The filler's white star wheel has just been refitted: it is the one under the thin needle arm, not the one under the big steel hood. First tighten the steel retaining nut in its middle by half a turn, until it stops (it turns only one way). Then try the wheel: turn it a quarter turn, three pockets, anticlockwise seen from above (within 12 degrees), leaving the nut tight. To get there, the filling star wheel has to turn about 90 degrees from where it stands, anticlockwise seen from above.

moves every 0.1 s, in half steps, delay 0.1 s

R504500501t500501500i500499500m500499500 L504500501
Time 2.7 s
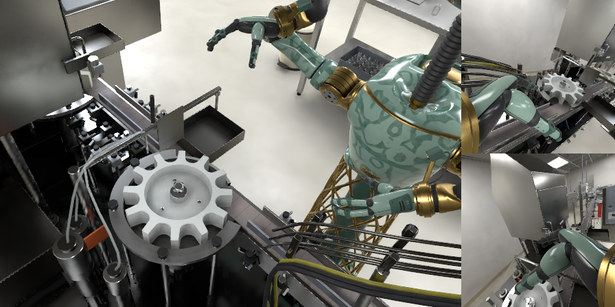C548 R510604413453547426414495551081t513490603i518589604m503590605e541622473 L576645359456558568581492558081t513510603i518411604m503411605e668616329

R499510494506496499500t500509501i500491501m500491500
R493528482515488499500t500511501i500487501m500488500
R486550470525478499500t500514501i500487501m500488500
R475566464533470499500t500512500i500488500m500488500
R467576460539464498500t500511500i500490500m500488500
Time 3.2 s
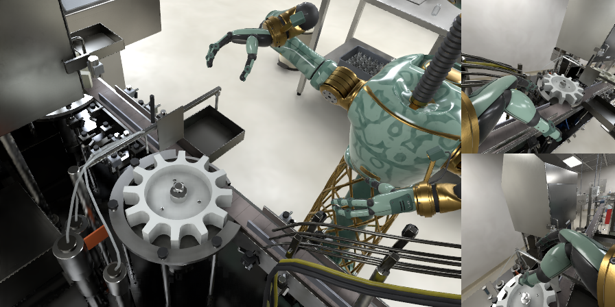C548 R508612408462558428409489540061t513503605i518575606m503577605e540624473 L576645359456558568581492558081t513510603i518411604m503411605e668616329

R464582460540462496500t500505500i500497500m500498500
R461584461540460494500t500503500i500498500m500497500
R461586461540460496500t500505500i500497500m500498500
R463586462538458496500t501512499i500491499m500494499
R461588463538458496500t500502500i500498500m500499500
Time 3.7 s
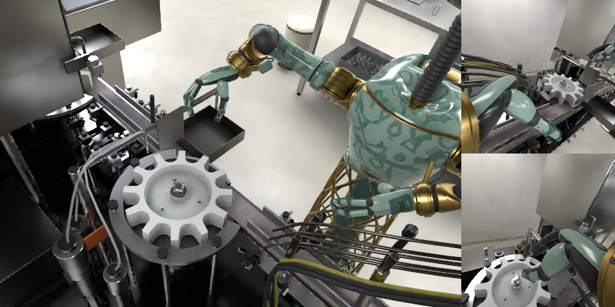C548 R497636397488583446401486500043t513512605i518566606m503568605e537628471 L575645359457559568581492558081t513510603i518411604m503411605e668616329

R461590463535458497500t500498500i500502500m500499500
R463590464535456497500
R466588468533456497500
R469582471529460498500
R476574477525464499500t500499500
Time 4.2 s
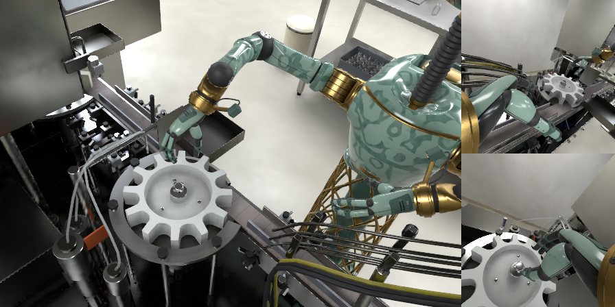C548 R487661389509597476410498457041t513513604i518566605m503567605e532627460 L575645359457559568581492558081t513510603i518411604m503411605e668616329

R486564481520470500500
R493552486516476501500
R499542494512480501500
R502526498508488502500
hold
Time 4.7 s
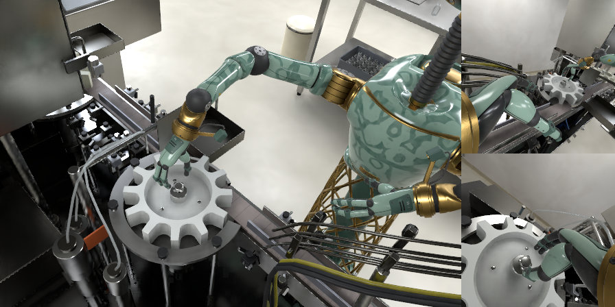C548 R483676386514599494422507438042t513512604i518567605m503566605e529630448 L576645359457558568581492558081t513510603i518411604m503411605e668616329

R504500501500500500500
hold
hold
R506506499
R509516498t500501500i500499500m500499500
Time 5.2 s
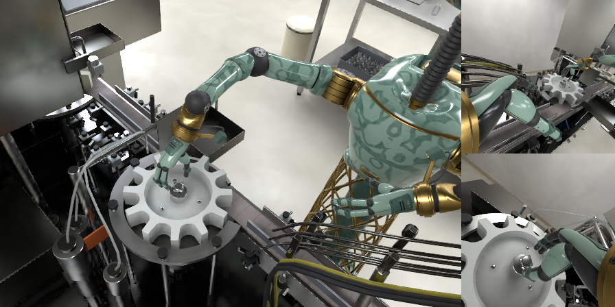C548 R483677385513599496423508437042t513512604i518567605m503566605e529630447 L576645359457558568581492558081t513510603i518411604m503411605e668616329

R509522498t500503500i500498500
R506522499t500508499i500495499m500497499
R506518501t500508500i500492500m500492500
R506512501t500511500i500488500m500488500
R504506501t500510500i500489500m500489500
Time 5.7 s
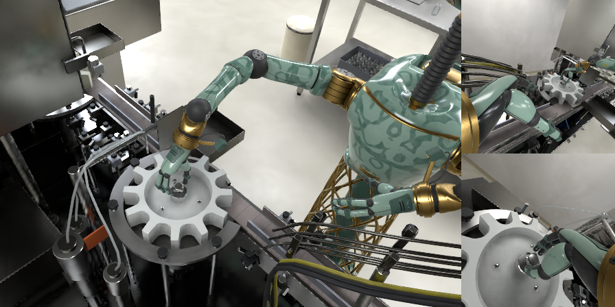C548 R484683385513599496423508437029t513519604i518560605m503561605e529632447 L576645359457558569581492558081t513510603i518411604m503411605e668616329

Rt500505500i500491500m500491500
Rt500505498i500498498m500502499
R504502501t501513496i499494497m500500498
Rt502519493i499490496m500498498
hold
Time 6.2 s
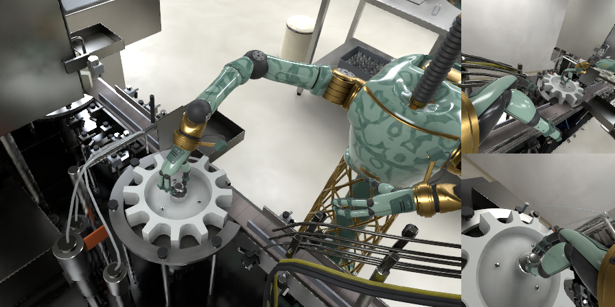C548 R484683385514599496423508437020t513523604i518555605m503555604e529632447 L576645359457558569581492558081t513510603i518411604m503411605e668616329

Rt502519494i500487496m500494498
hold
hold
R502500500498512500500
R504500501498532500500
R504500501496552497500
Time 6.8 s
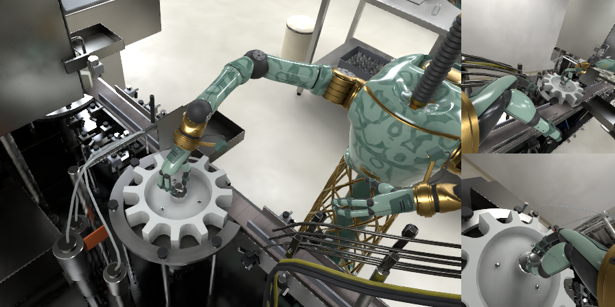C548 R484683385513599495421508440018t513523604i519554605m503554604e529632447 L576645359457558569581492558081t513510603i518411604m503411605e668616329

R504500501496566497500e502490488
R504500503494576499500
R504500503494584501500
R504500503494590501500
R504502503492594500500t506519494i498489496
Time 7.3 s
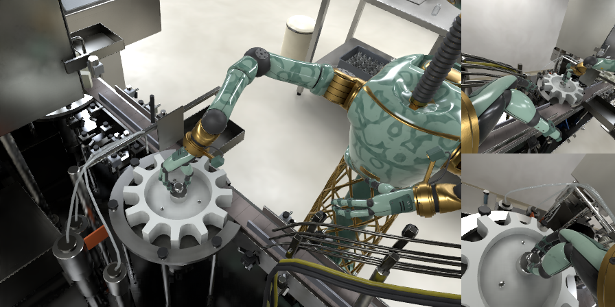C548 R484683385509598485401508489018t510524604i519554605m503554604e529629443 L576645359457558569581492558081t513510603i518411604m503411605e668616329

R505502503491594502500
R505502503495592503500
R506502501495588503500
R506502501495580505500
R504502501497570505500
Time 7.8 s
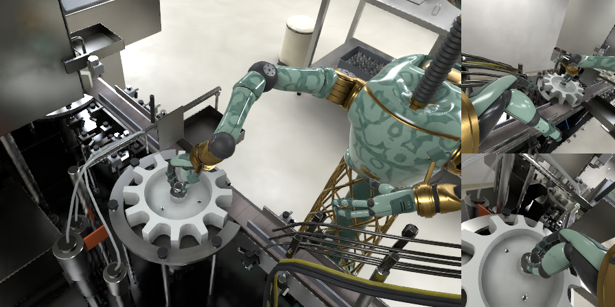C548 R484683385490597479427507567018t511524604i518554605m503554604e532628426 L576645358456558568581492558081t513510603i518411604m503411605e668616329

R504502501497558504500t506518495m501495499
R504502503498538502500t503509498i500495499m500498500
R504502503498518502500t500499500i501500500m500499500
Rt500498500i500501500m500501500
Rt501497500i499502500m500502499
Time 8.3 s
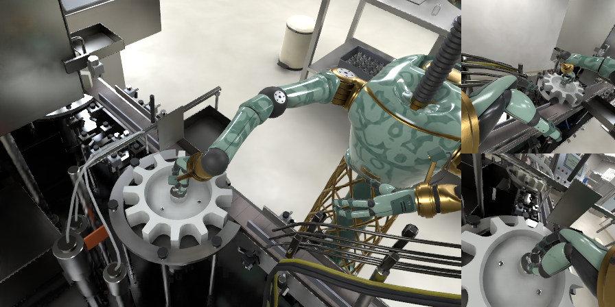C548 R484683385477596485470507595019t510524604i518555605m503556605e537634413 L576645358456558569581492558081t513510603i518411604m503411605e668616329

Rt501496500i499504500m500503499
Rt501492500i500508500m500508500
R505500505500482498500t501493500i500507500m500508501
R505498507503454496500m501505501
R503498507503430496500t501498500
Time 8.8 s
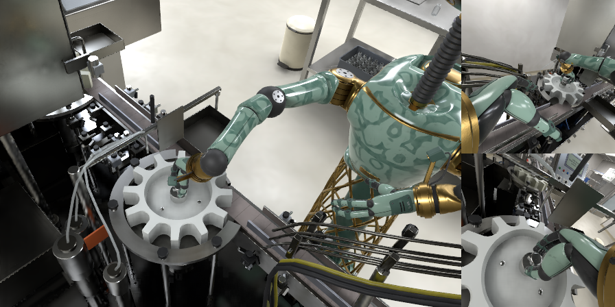C548 R483683385478596484465507594034t511516604i518562605m503563605e536633415 L576645358457558569581492558081t513510603i518411604m503411605e668616329

R503498507503416495500i500501500
R501500504505408495500
R502500502505402495500e483504570
R502500500507400495500
R500500500507400497500
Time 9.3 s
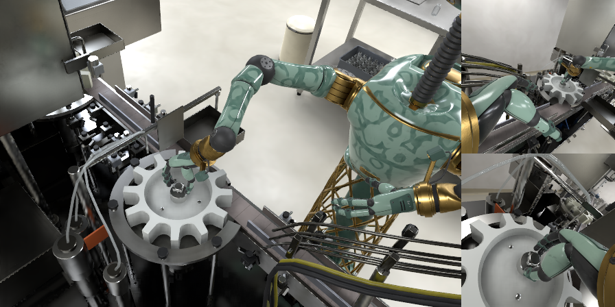C548 R484683385498598479409507542038t512514604i518564605m504565605e530627436 L576645359457558569581492558081t513510603i518411604m503411605e668616329

R502500500506402499500
R504498501506406501500i500499500m500499500
R504498501505414503500t501509500i500491500m500491500
R504498501505424505500t501512500i500488500m500488500
R504500499504448503500t500511500i500488500m500488500
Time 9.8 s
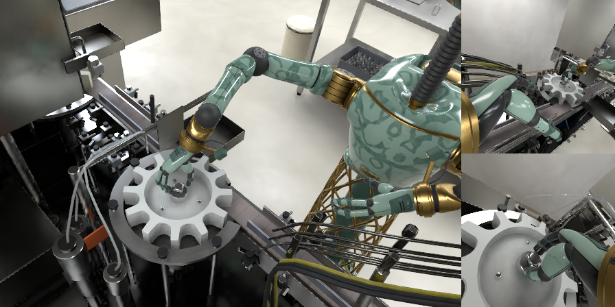C548 R484683385513599490410508456034t512515604i518562605m504562605e529631447 L576645359457558569581492558081t513510603i518411604m503411605e668616329

R504500499502476502500t500510500i500496500m500495500
Rt500502499i500496498m500499499
Rt501510497i499492497m500498498
Rt501516494i499487495m500495497
Ri499488496
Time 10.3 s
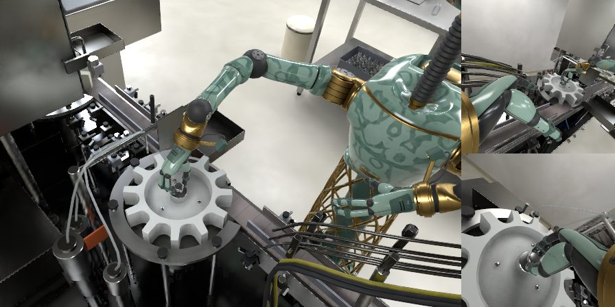C548 R484683385513599495423507436020t513523604i518556605m503555605e529632448 L576645359457558569581492558081t513510603i518411604m503411605e668616329

R504498501500514500500t501516495i500487496m500494498
R504498503498534498500
R504498503496552497500t502517495i499486496
R504498503496566499500
R505498503494576499500t504517495m501493498
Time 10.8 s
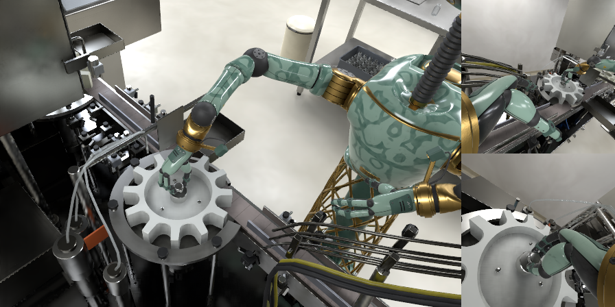C548 R484683385513599491411508455018t511524604i519555605m503554605e529631447 L576645359457558569581492558081t513510603i518411604m503411605e668616329

R505498503494584501500e502490464
R505498505494590501500t505517495
R505498503491594502500t505518494i499486495
R505498503491594502500
R505498503493592505500
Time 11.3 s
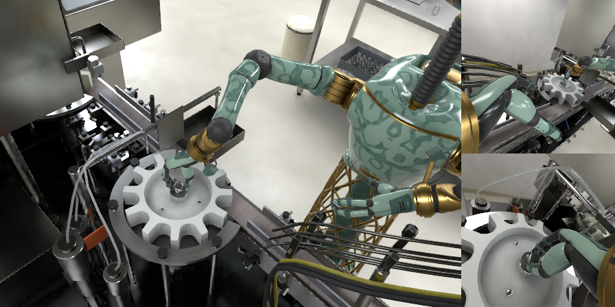C548 R484683385501598479405508531018t511523604i518554605m504554605e530627438 L576645359457558569581492558081t513510603i518411604m503411605e668616329

R506498501495586505500
R506500501497580505500
R504500501497570505500
R505500503497558504500t507518494i499487496
R505500503499538504500t505508498i500494498m500496498
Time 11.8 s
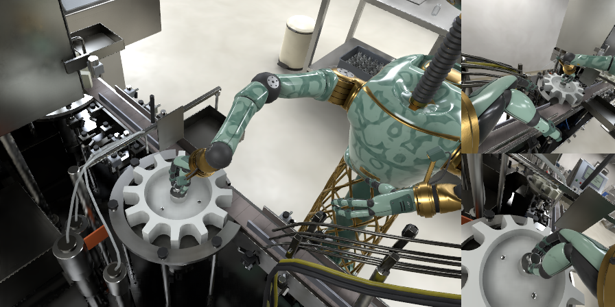C548 R484683385481597482454507588017t508524603i518554605m504554606e534630419 L576645358456558568581492558081t513510603i518411604m503411605e668616329

R505500503500516502500t503499501i500501500m500499500
Rt503497501i499502500m500501500
Rt502496500i499503500m500502499
Rt501496500i500504500m500503499
Rt501492500i500509500m500510499
